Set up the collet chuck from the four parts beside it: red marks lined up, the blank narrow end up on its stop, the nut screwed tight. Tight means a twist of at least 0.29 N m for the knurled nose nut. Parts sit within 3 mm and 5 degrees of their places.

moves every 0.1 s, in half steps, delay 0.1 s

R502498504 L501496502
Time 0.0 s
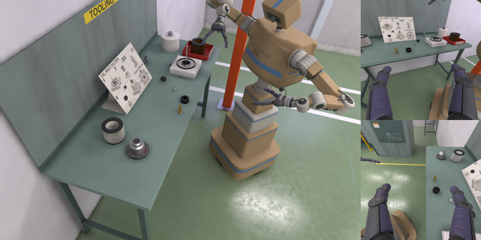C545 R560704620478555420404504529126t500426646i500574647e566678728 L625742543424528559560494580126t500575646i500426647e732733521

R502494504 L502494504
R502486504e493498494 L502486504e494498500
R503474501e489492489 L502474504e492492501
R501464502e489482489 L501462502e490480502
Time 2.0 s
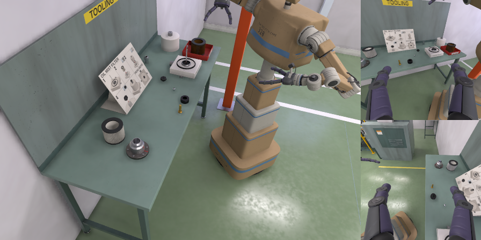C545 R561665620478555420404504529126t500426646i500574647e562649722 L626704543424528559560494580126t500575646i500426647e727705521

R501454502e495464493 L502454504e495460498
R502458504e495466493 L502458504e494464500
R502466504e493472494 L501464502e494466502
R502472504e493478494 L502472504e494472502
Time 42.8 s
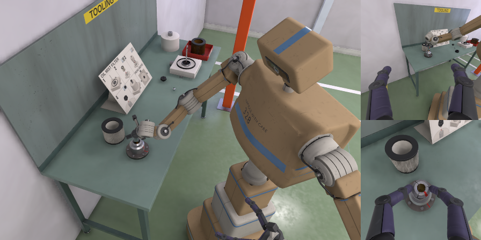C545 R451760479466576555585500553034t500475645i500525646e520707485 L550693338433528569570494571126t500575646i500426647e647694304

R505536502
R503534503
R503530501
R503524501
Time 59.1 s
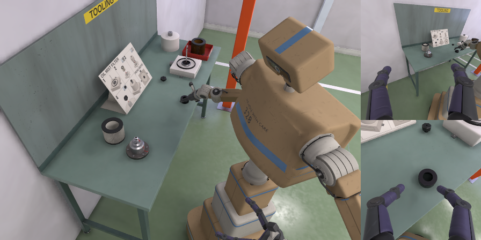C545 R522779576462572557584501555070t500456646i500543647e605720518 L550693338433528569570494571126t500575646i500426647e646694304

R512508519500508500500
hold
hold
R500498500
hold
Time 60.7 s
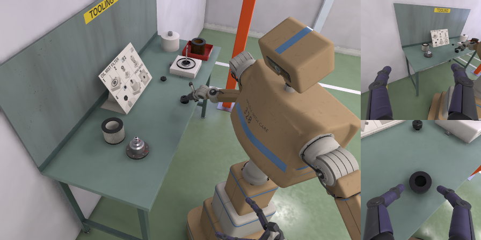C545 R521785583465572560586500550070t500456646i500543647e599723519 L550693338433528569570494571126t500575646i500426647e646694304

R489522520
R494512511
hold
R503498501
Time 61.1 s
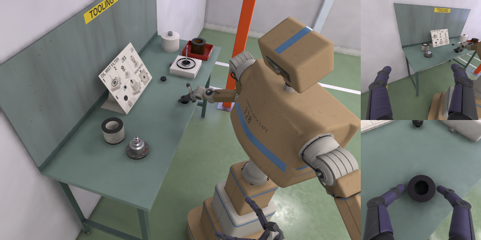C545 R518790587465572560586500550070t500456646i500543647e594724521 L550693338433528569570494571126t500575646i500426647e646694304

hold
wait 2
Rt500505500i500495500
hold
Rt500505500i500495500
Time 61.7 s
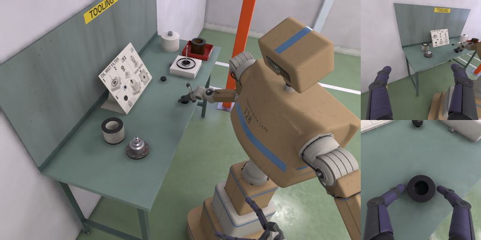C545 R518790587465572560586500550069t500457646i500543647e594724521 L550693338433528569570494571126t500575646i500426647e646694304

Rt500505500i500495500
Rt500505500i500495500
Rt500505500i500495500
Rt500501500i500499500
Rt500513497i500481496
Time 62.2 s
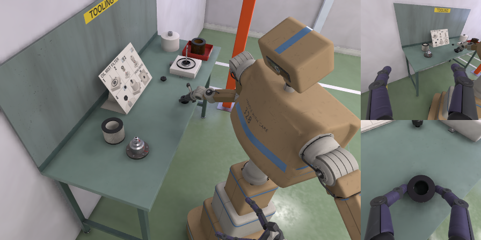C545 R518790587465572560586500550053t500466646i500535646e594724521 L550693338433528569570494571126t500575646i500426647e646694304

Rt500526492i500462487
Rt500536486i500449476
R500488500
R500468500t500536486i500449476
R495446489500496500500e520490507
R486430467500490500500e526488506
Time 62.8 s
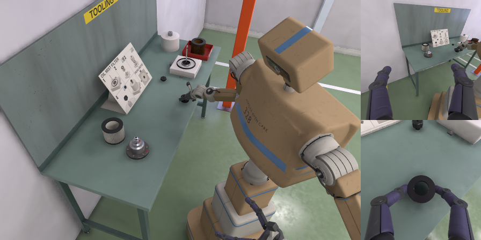C545 R518786587465572559586500550051t500467645i500534646e595723521 L550693338433528569570494571126t500575646i500426647e646694304

R475430445500482500500i500449475e527490502
R465442428500476500500e520494496
R458448416500472500500e513496495
R457450412500472500500e509498496
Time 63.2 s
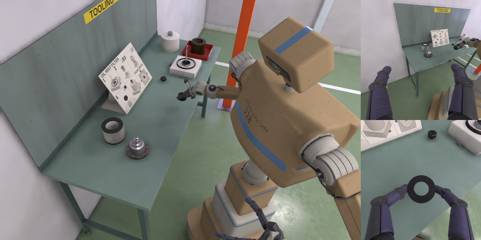C545 R512773575458572554579500561051t500467645i500534646e600721522 L550693338433528569570494571126t500575646i500426647e646694304

R456454410500470500500e504500498
R456458410500470500500e497502499
R455460408500470500500e490502502
R455466408498470501500e484504502
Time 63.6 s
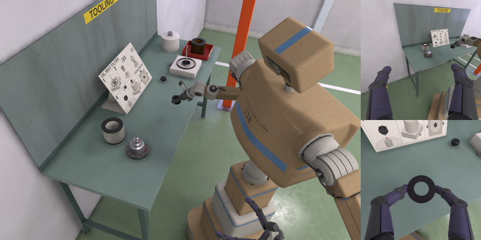C545 R503764556448573545565499576051t500467645i500534646e601721521 L550693338433528569570494571126t500575646i500426647e646694304

R454472406498468501500
R454476406500468500500
R453480403500468500500
R454484405500470500500
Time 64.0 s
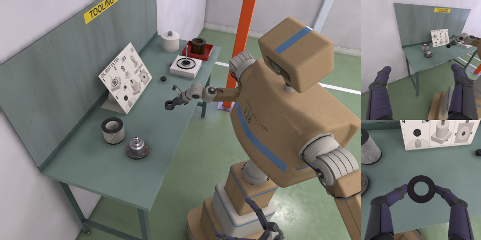C545 R493759536439573532546499589051t500467645i500534646e597723522 L550693338433528569570494571126t500575646i500426647e646693304

R454486405498470501500e459512500
R456488406498468501500
R455492404498468501500
R455496404498468501500
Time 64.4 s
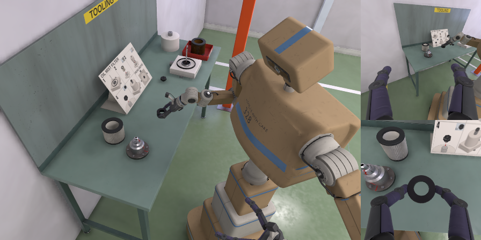C545 R483757517434573518526500597051t500467645i500534646e588725522 L550693338433528569570494571126t500575646i500426647e646693304

R453496403500468500500
R455498404500468500500
R458498409498470501500
R460500415498472501500e456512458
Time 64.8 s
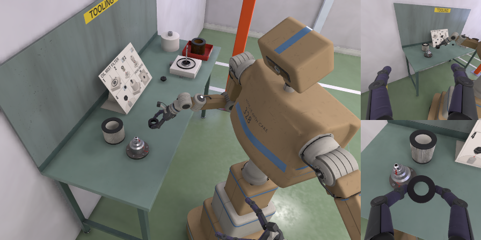C545 R473757496432573503504499600051t500467645i500534646e577728516 L550693338433528568570494571126t500575646i500426647e646693304

R466498430498476501500e460508467
R477498451498484501500e471504473
R488498470498490501500
hold
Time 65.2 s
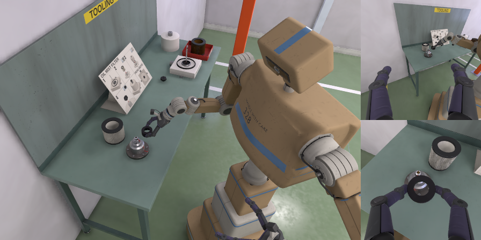C545 R466757483432573493489499599051t500467645i500534646e569730509 L550693338433528569570494571126t500575646i500426647e646694304

hold
hold
hold
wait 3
R483502501
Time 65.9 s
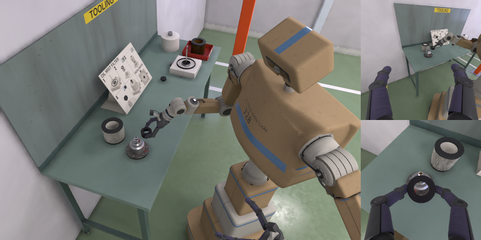C545 R466757482432573492488500599051t500467645i500534646e568730508 L550693338433528569570494571126t500575646i500426647e646694304

R460508497
R444510495
R443514493
R457524496
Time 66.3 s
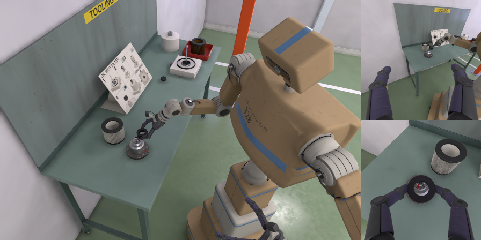C545 R458759481432573492488500599051t500467645i500534646e562730506 L550693338433528569570494571126t500575646i500426647e646694304

R476536499
R490536502
R498530501e494498507
R503526501
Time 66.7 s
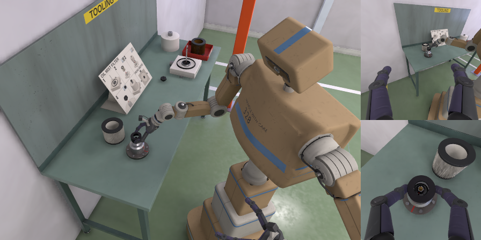C545 R452766480432573492488500599051t500467645i500534646e557729504 L550693338433528569570494571126t500575646i500426647e647694304

R503522503
R502512504
hold
hold
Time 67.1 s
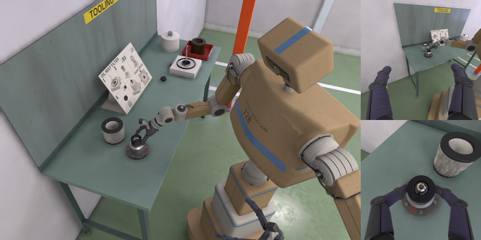C545 R451771480432572492488500599051t500467645i500534646e557729505 L550693338433528569570494571126t500575646i500426647e646694304

hold
R501500502500510500500
R501500502500522500500
R502500499500534500500
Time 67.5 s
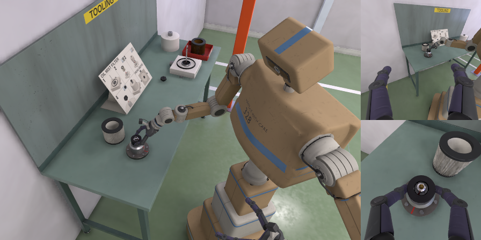C545 R451771480431572495493500600051t500467645i500534646e556729505 L550693338433528569570494571126t500575646i500426647e646694304

R501500497500542500500
R499500498499550498500
R499500498499554498500
R499500498500552500500
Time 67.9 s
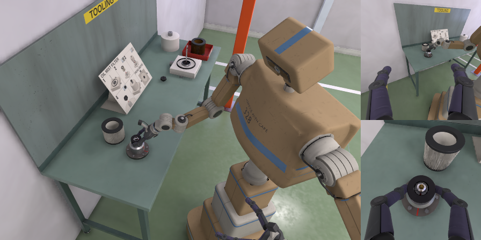C545 R451771479433573516523501597050t500467645i500534646e551727500 L550693338433528569570494571126t500575646i500426647e646694304

R500500500502546499500e444472439
R500500500502538499500
R501500502500528500500
R501498502500516500500
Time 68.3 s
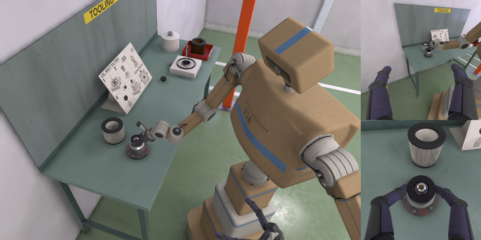C545 R451771479441573535551500586050t500467645i500534646e540723489 L550693338433528569570494571126t500575646i500426647e646694304

hold
hold
R502500504t500528491i500459484
Rt500510498i500485497
Rt500499500i500501500
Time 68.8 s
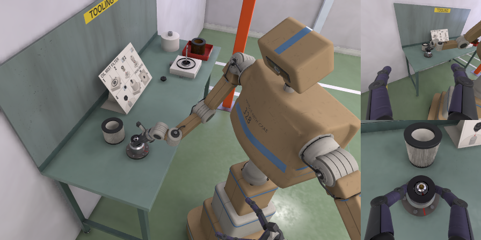C545 R451771479442573538555500584051t500467645i500534646e538721485 L550693338433528569570494571126t500575646i500426647e646694304

Rt500497500i500503500
Rt500496500i500505500
Rt500494500i500506500
Rt500493501
Rt500496501i500502501
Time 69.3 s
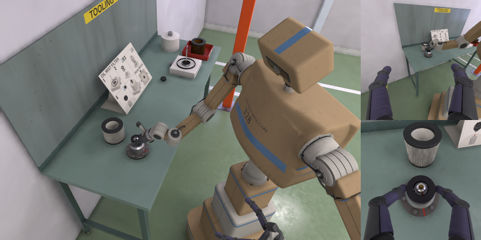C545 R451771480443573538555500584060t500462645i500539646e538721485 L550693338433528569570494571126t500575646i500426647e646694304

R503496501499498498500
R503496503494486492500t500501500
R502496506490470482500
R501496508489454474500
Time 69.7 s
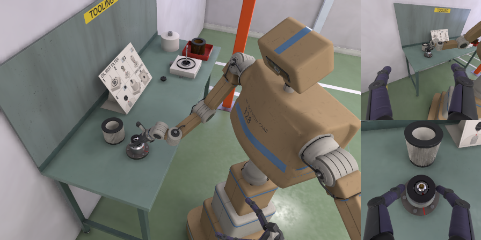C545 R451771479443575535552500586067t500458646i500541647e539722487 L550693338433528569570494571126t500575646i500426647e647694304

R499492509489444468500
R498490512489436463500
R498492512492432460500
R499496507499428461500
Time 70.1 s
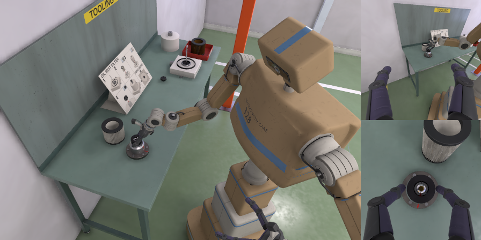C545 R451771480453588509517498599066t500458646i500541647e542724492 L550693338433528569570494571126t500575646i500426647e647694304

R497496503503424462500
R495496504508422462500
R495496504511422465500
R497494503514422472500
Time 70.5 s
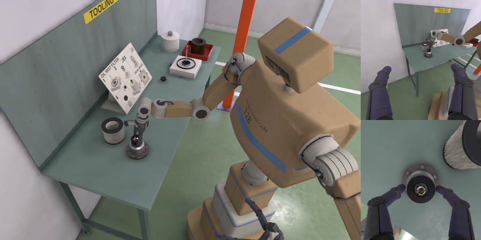C545 R451771480479598494464499593066t500458646i500541647e531717489 L550693338433528569570494571126t500575646i500426647e647694304

R499494503515426479500
R501496502512436486500
R501496502508452492500
R501496502505474496500
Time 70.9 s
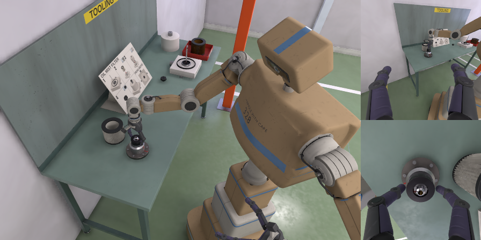C545 R451771480498600498422500562066t500458646i500541647e519706490 L550693338433528568570494571126t500575646i500426647e647694304

hold
hold
hold
hold
hold
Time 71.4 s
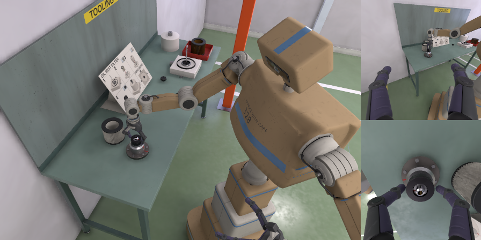C545 R451771480500600500415500553066t500458646i500541647e517704490 L550693338433528569570494571126t500575646i500426647e647694304

R504498500
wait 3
Rt500505500i500495499
hold
Rt500505500
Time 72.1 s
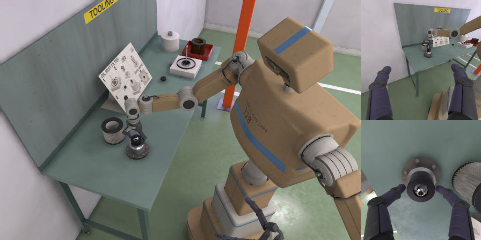C545 R451771480500600500415500553065t500459646i500540647e518704490 L550693338433528569570494571126t500575646i500426647e647694304

Rt500505500i500495500
Rt500505500i500495500
Rt500501500i500499500
Rt500513497i500481496
Rt500527492i500462487
Rt500537486i500449476
hold
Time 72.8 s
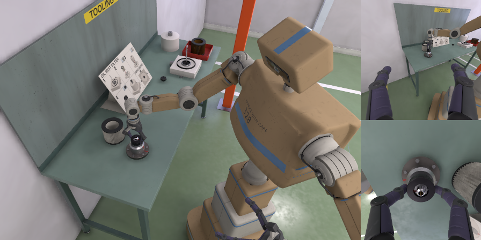C545 R451771480500600500415500553051t500466646i500534646e518704490 L550693338433528569570494571126t500575646i500426647e647694304

R503496501498522501500t500537485i500449475
R503496501498562501500
R503496501500592500500t500536486
R503496501500602500500
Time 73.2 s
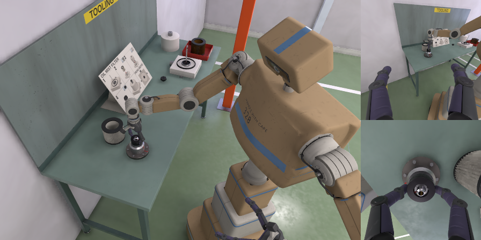C545 R451771480500600500433500574051t500467645i500534646e518705489 L550693338433528569570494571126t500575646i500426647e647694304

R502496499500604500500
R502496499500604500500
R503496501500602500500
R503496501500604500500e491486484
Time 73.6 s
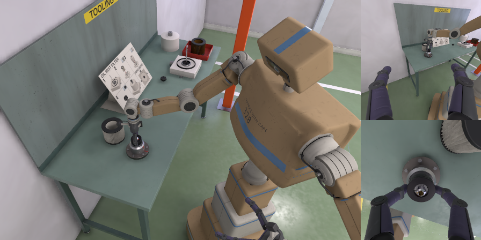C545 R451771480500600500501500600051t500467645i500534646e518704486 L550693338433528569570494571126t500575646i500426647e647694304

R503496501502604499500
R503496501502604499500
R503496501500604500500
R503496501500602500500
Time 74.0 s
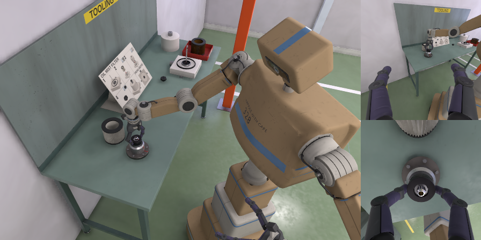C545 R451771480500600500569500572050t500467645i500534646e516701483 L550693338433528569570494571126t500575646i500426647e647694304

R503496501500604500500e484470487
R503496503500604500500
R505496502500604500500
R505496502502604499500
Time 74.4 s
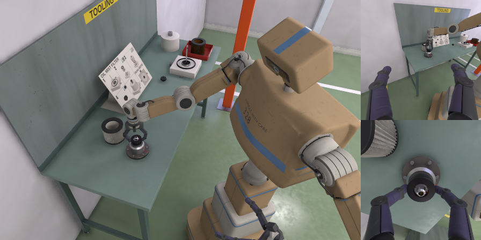C545 R451771480500600499600500506050t500467645i500534646e513695480 L550693338433528569570494571126t500575646i500426647e647694304

R504496500502582499500
R504496500500540500500
hold
hold
